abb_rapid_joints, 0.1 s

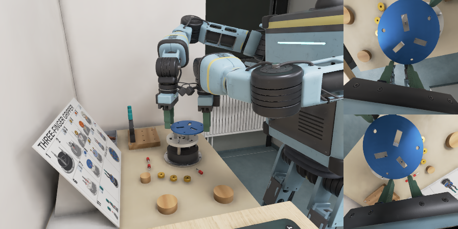R joints 118 35 -126 101 -77 64 91, 453 -202 164, 1 -1 -100, 53 85 0, 37. L joints 88 -8 -87 86 -98 94 -118, 333 -128 163, -3 1 -100, -52 -86 1, 36. Torso joints 519. Base. Camera 663 553 473, -26 -91 -33, -96 29 -4
T_ROB_R: MoveAbsJ [118.4,34.8,-126.0,101.5,-77.0,64.3,90.5], vmax, fine, tool0;
T_ROB_R: g_MoveTo 36.8;
T_ROB_L: MoveAbsJ [87.7,-7.6,-87.3,85.7,-97.6,93.8,-118.3], vmax, fine, tool0;
T_ROB_L: g_MoveTo 36.5;
Set_torso [518.8];
Set_base [0.0,0.0,0.0];

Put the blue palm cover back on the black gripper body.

T_ROB_R: MoveAbsJ [118.6,38.8,-126.6,101.4,-76.8,64.9,87.4], vmax, fine, tool0;
T_ROB_R: g_MoveTo 36.4;
T_ROB_L: MoveAbsJ [88.2,-13.1,-87.5,78.2,-98.8,92.2,-121.2], vmax, fine, tool0;
T_ROB_L: g_MoveTo 36.0;
